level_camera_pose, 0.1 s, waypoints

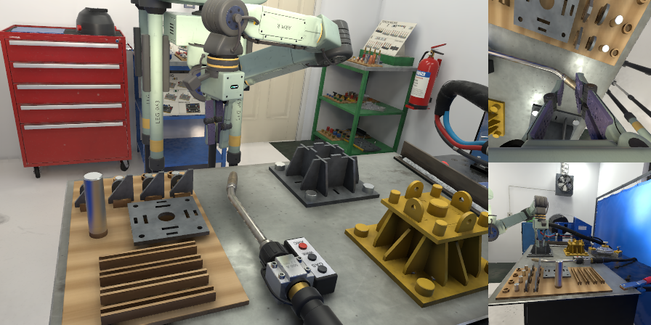R -32 275 743, 1 100 0, -62 0 78, 20. Base. Camera 432, 3 40 91, 100 -8 0
R492569436501600500438500578020 B500500500

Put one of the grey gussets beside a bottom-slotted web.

R481570430500600499452501587020 B499500500
